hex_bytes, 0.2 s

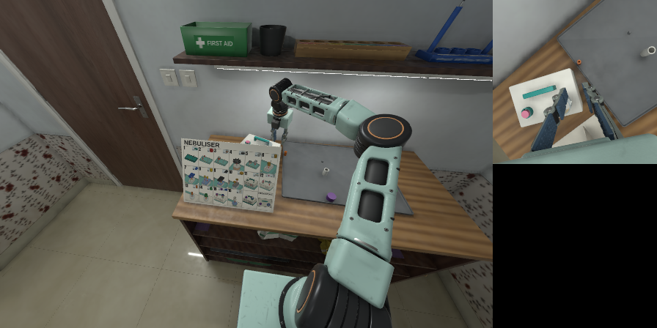R 165 514 673, 14 96 24, 85 1 -53, 37. Base. Camera 689, 0 72 69, 100 0 0

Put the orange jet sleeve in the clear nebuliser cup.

91494F9358597FE6B0BC0800800800
